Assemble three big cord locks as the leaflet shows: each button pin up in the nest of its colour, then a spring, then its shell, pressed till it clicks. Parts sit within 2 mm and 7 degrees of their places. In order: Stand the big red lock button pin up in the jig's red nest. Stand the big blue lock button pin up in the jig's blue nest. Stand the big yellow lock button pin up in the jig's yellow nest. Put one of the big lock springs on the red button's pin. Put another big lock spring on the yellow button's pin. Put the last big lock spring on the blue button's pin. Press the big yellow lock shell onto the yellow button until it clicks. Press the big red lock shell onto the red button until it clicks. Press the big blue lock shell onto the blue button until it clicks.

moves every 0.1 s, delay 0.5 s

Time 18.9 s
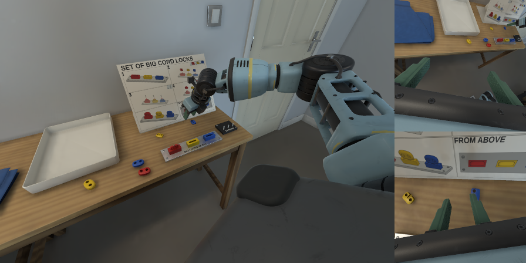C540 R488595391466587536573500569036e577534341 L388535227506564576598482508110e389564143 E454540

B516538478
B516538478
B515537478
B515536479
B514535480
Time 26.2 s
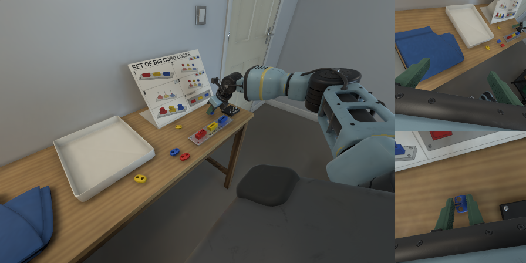C540 R514607415464587535570500571023e585542340 L388535227506564576598482508110e392564142 E454540

R500504500500500500512
hold
hold
hold
R498503498
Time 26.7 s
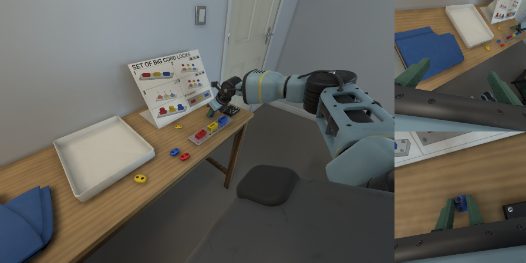C540 R514610415464587535570500572023e585543341 L388535227506564576598482508110e392564142 E454540

R498498498
R499492498
R500485499e502492500
R500483500500499499500
R499486500498495498500
R499491499496489496507
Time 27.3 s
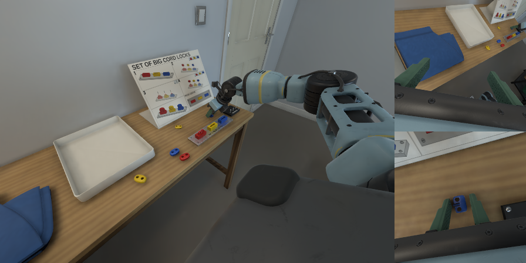C540 R514610415464586535570500571035e585543341 L388535227506564576598482508110e392565142 E454540

R499495498495483494500
R499498498495479492500
R498499497495475490500
R498499497495473488500
R498500497496473488500
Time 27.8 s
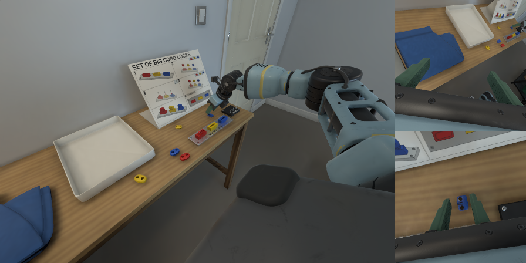C540 R514603414464588531566500575036e584540341 L388535227506564576598482508110e392565142 E454540

R498500497497473488500
R498500497498473487500
R498500497500472487500
R499500497502472487500
R499500497503473487500
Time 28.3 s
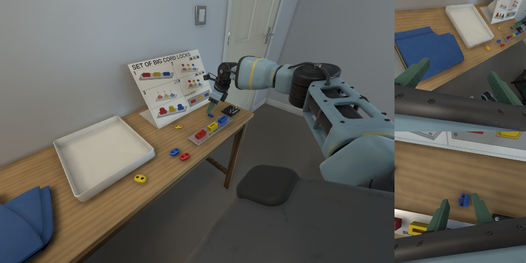C540 R513601413473596508527499596042e569540345 L388535227506564576598482508110e392564142 E454540

R498500497504473487500
R498500497505473488500
R498501497505476490500e499491500
R499503498505479491500
R499505498505483494500
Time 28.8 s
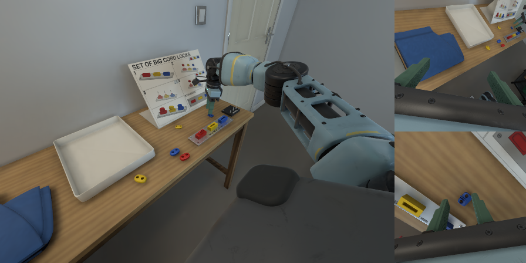C540 R512602411495600499475499597042e555539346 L388535227506564576598482508110e392564142 E454540

R499506499504488496500
R500504500502494498500
hold
hold
hold
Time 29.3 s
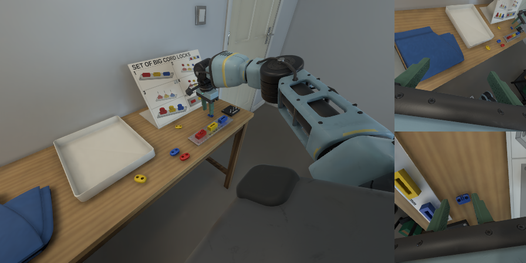C540 R511602410513598511434500575042e555536346 L388535227506564576598482508110e392564142 E454540

R501505501
R503510502
R505513505
R507513507
R505510505
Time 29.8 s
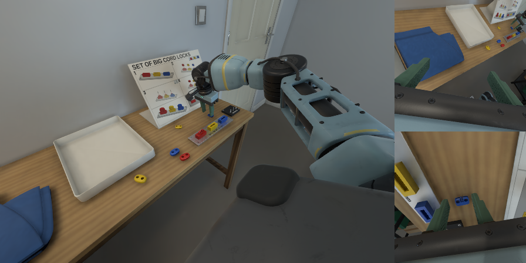C540 R511604409514598515428500570042e555536346 L388535227506564576598482508110e392564142 E454540

R503506503
hold
R500501501
R500501500500500500460
R500501500500500500460
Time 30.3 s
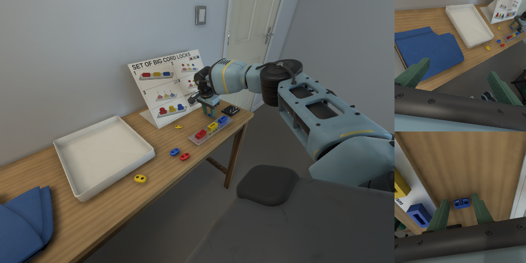C540 R514610412514598515429500570042e555539346 L388535227506564576598482508110e392564142 E454540

R500501500500500500466
hold
hold
hold
hold
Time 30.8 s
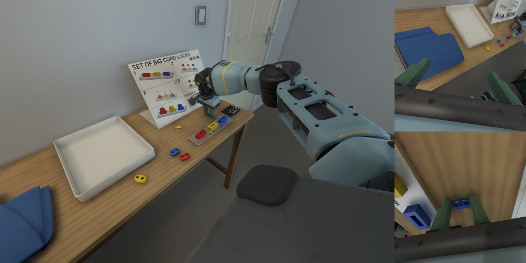C540 R514610412514598515429500570030e555540346 L388535227506564576598482508110e392564142 E454540

Re502504500
Re502508501
Re504511500
hold
Re502507500
R499498499
R497493497
R494485495
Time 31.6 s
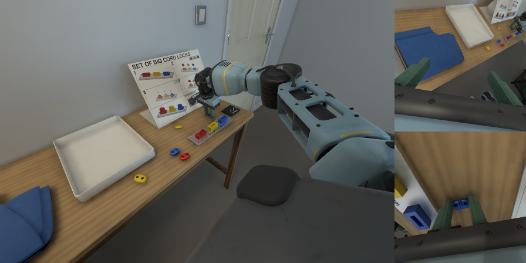C540 R514610412514598515428500570030e556543346 L388535227506564576598482508110e392564142 E454540

R492479492
R495476493499502501500
R499475497497506502500
R505474498496512505500
R508473497496518508500
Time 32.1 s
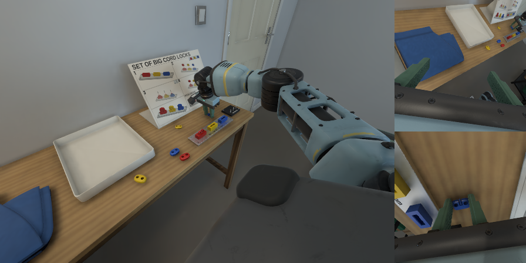C540 R513607411514598515429499570030e557543346 L388535227506564576598482508110e392564142 E454540

R511479497496524510500
R512490496496528512500
R513497496497529513500
R514499496498528515500
R512500495499527517500
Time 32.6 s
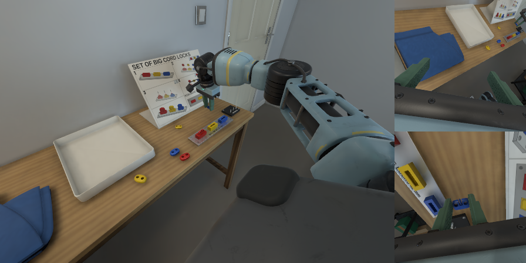C540 R513593408509599508442498581030e560538346 L388535227506564576598482508110e392564142 E454540

R511501495500525520500
R509501495501523522500
R508500495502521524500
R507500494504519525500
R507499495506518526500
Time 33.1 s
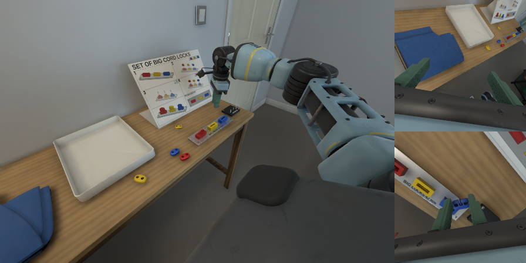C540 R520590406485599504492494600030e577539343 L388535227506564576598482508110e392564142 E454540

R506499495509517526500
R506500495511516526500
R505500495512515526500
R505501496513514525500
R505503496515513523500
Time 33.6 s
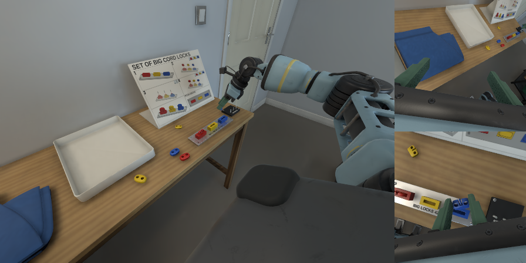C540 R525590403447582522534496594030e603544331 L388535227506564576598482508110e392564142 E454540

R505506496515512521500
R505510497512511516500e501499499 Le500501500
R503512498509508510500e495497506
R502510499506505505500
hold
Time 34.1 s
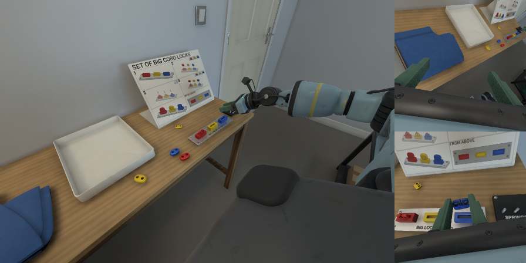C540 R528591401428542555560499580030e618545317 L388535227506564576598482508110e392564142 E454540

hold
hold
R500500501
hold
R500501500
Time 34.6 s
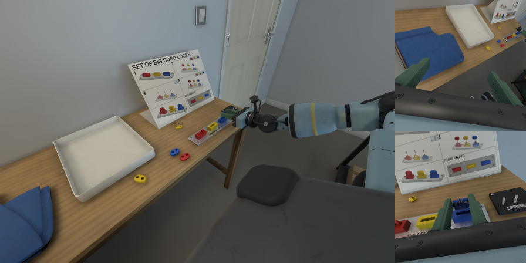C540 R529596399430521569570500571030e618545318 L388535227506564576598482508110e392565142 E454540

R500503500
R500505500500499500500
R500506499
R500506499
R500505500
R500505501
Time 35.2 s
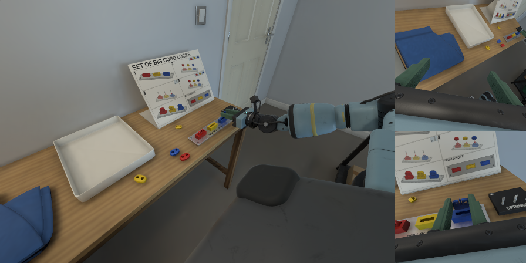C540 R529597400430521568570500571030e617545318 L388535227506564576598482508110e392565142 E454540

R500505500
R500504500
R500504500
R500503500
R500502500
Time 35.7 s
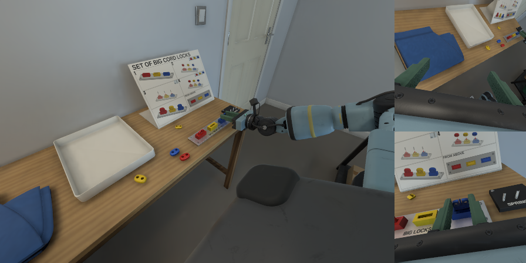C540 R529600400430521568569500572030e616546319 L388535227506564576598482508110e392565142 E454540

hold
R500501500
hold
hold
R500501500500500500512
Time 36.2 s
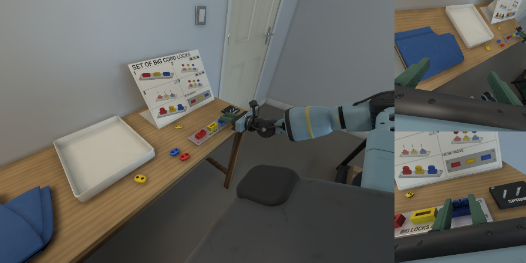C540 R529601400430521568569500572030e616546320 L388535227506564576598482508110e392565142 E454540

hold
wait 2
R501498499
R502495498
R503491498
R503486497
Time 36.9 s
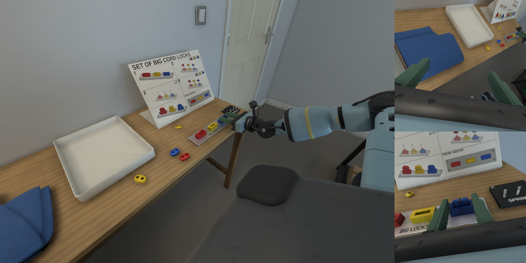C540 R529602400430521568569500572042e615546320 L388535227506564576598482508110e392565142 E454540

R501485498499501499500
R496491499496502497500
R491495499495503495500
R489497499495504495500
R489498500495504495500
R489499500494504495500
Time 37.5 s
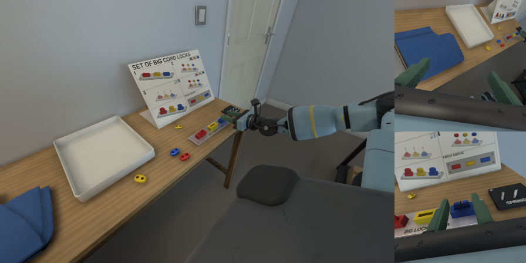C540 R531597398430521568570500572042e618544317 L388535227506564576598482508110e392565142 E454540

R489499500494504495500
R489500499494504494500
R489500499494504494500
R488500499493504494500
R484501499490506493500
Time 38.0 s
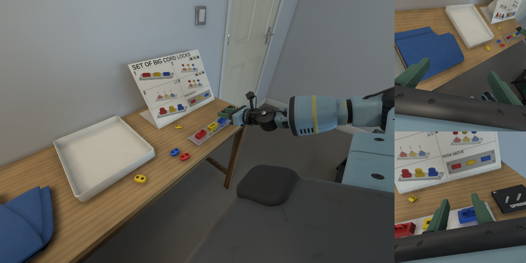C540 R526594398436533570574500567042e616541319 L388535227506564576598482508110e392565142 E454540

R481501498488507492500
R480502497488507492500
R475501498485509490500
R469501499480511488500
R465501498476513488500
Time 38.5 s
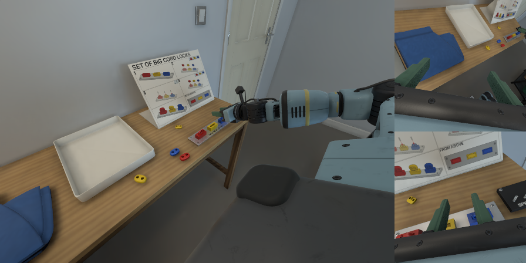C540 R519594398447548570579500561042e611542324 L388535227506564576598482508110e392565142 E454540

R464501497475513489500
R465500496475513489500
R467500497475513490500
R469501497477512492500
R472502497480511494500
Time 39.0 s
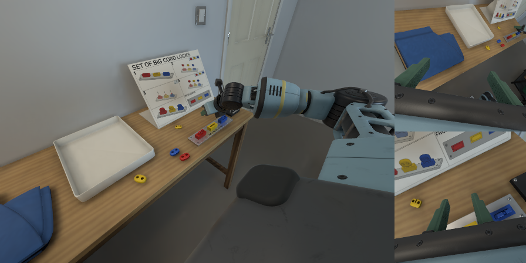C540 R505595397469576557588500547042e589557338 L388535227506564576598482508110e392565142 E454540

R476503498482510495500
R480508499484508497500
R483513499486507498500
R486516499488506498500
R490517499492505499500
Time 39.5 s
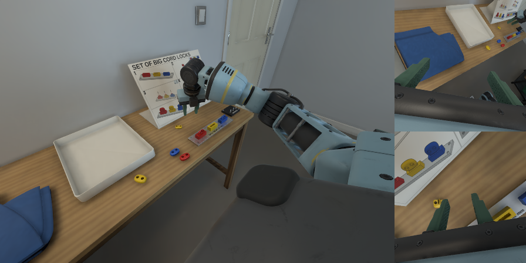C540 R486595395494598520597500525042e551559345 L388535227506564576598482508110e392565142 E454540

R494515500495503499500
R498509501
hold
hold
hold
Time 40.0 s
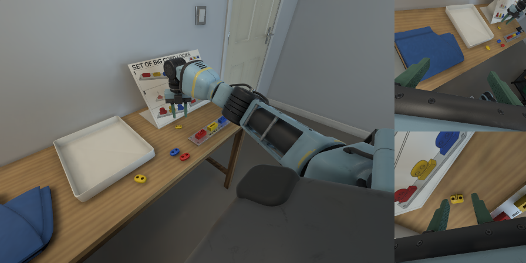C540 R476600393501600492599500512042e526554340 L388535227506564576598482508110e392565142 E454540

R500506500500503500500
R499512500500506500500
R500514496
R500513493
R501510494
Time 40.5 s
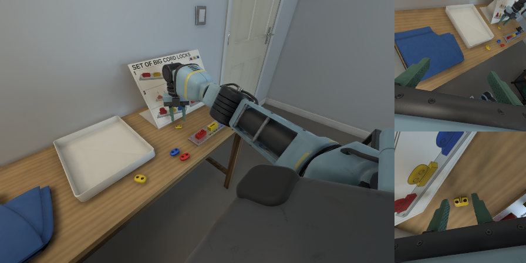C540 R475604393501599489599500510042e522553339 L388535227506564576598482508110e392565142 E454540

R500506496
R500503499
hold
hold
R500502500500500500460
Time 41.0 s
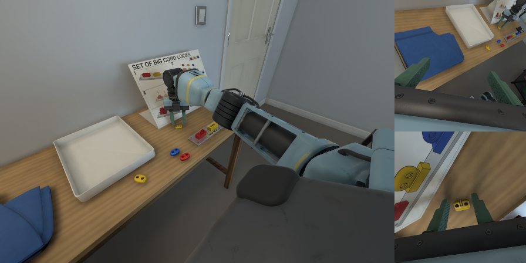C540 R475610392501599489600500505042e526558340 L388535227506564576598482508110e392565142 E454540

R500502500500500500460
R501501500500500499465
hold
hold
hold
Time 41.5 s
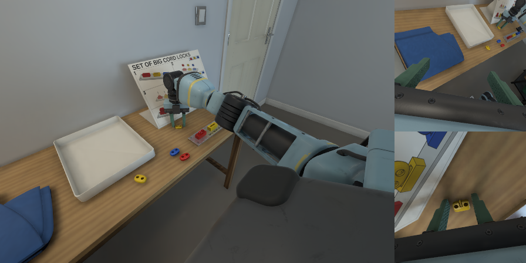C540 R475611391500599489600500505041e527559340 L388535227506564576598482508110e392565142 E454540

R500497502
R500492505
R500484507
R500479508501500500500
R501478506504499500500
R505480502507498500500
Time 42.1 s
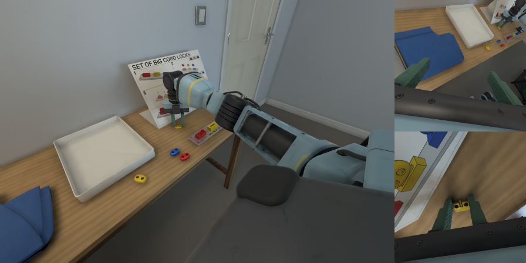C540 R475611391501599489600500505029e526559340 L388535227506564576598482508110e392565142 E454540

R509485500510497501500e539508512
R511490499513495501500
R512493498514495501500
R513494497516495502500
R515496498519493502500
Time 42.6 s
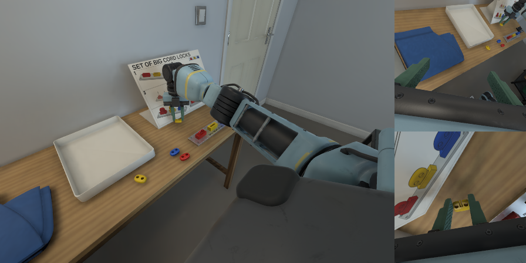C540 R475601394501600494600499506029e528554341 L388535227506564576598482508110e392565142 E454540

R518499498522492503500
R520500497524491504500
R522499496526489505500
R523499495527487507500
R523499494526486509500
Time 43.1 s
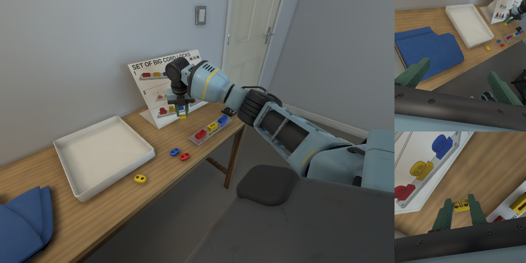C540 R482596394498598521599499515029e552559345 L388535227506564576598482508110e392565142 E454540

R524500494525486511500
R524499493524485512500
R521499493521486511500
R517499494516487510500
R515499495514488510500
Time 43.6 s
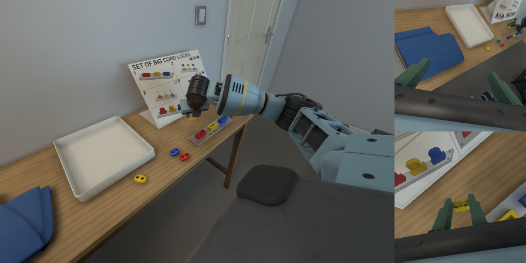C540 R494596392480575562594498533029e584560339 L388535227506564576598482508110e392565142 E454540

R515499495513489509500
R514500496511490509500
R513499497510491509500
R512499497509492508500
R512499497508492508500
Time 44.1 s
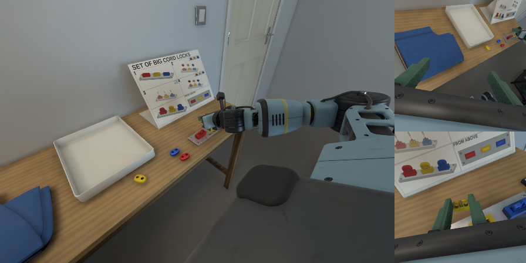C540 R506596389449541576583500555029e606549328 L388535227506564576598482508110e392565142 E454540

R508499497506494506500
R503499498
hold
hold
hold
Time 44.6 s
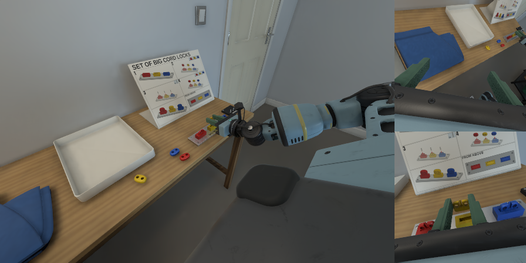C540 R513596386432517571573501569029e611543324 L388535227506564576598482508110e392565142 E454540

hold
R500501500
R500503500
R501505499500499500500
R501506499
R501506499
R501505500
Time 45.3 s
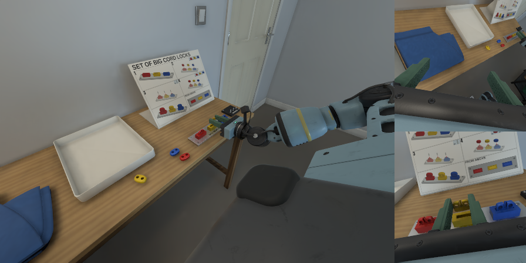C540 R515596386429511569570501572029e611543324 L388535227506564576598482508110e392565142 E454540

R501505500
R500505500
R500504500
R500504500
R500503500
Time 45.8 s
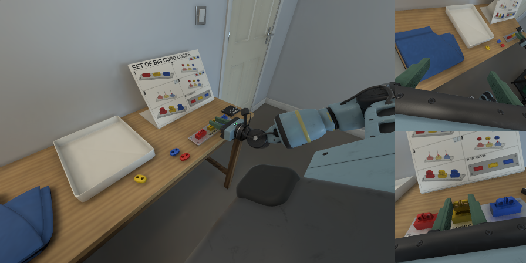C540 R515598385428511569569501572029e611544324 L388535227506564576598482508110e392565142 E454540

R500502500
R500502500
hold
hold
R500501500499500500512
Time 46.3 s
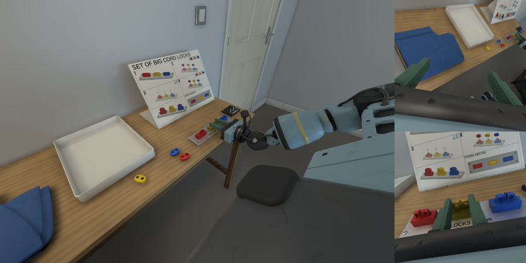C540 R515601385428511569569501572029e610545325 L388535227506564576598482508110e392565142 E454540

hold
hold
hold
R501498499
R502495498
